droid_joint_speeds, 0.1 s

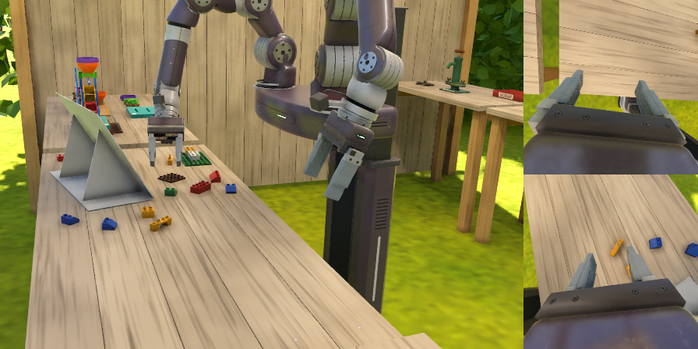R joints -1 28 46 93 95 44 17, 435 -26 157, 19 69 -69, 96 -26 1, 56. L joints 71 20 22 107 40 38 72, 262 497 243, 37 -13 -92, -10 -99 10, 94. Torso joints 758. Base. Camera 739 1335 543, -37 -88 -29, -92 38 3

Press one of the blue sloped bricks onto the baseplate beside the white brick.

[0.00, -0.02, 0.01, 0.02, 0.01, 0.00, -0.02, 0.40, 0.02, -0.02, 0.00, 0.01, 0.01, 0.00, -0.02, 0.00, 0.000, 0.193, 0.188, -0.07]
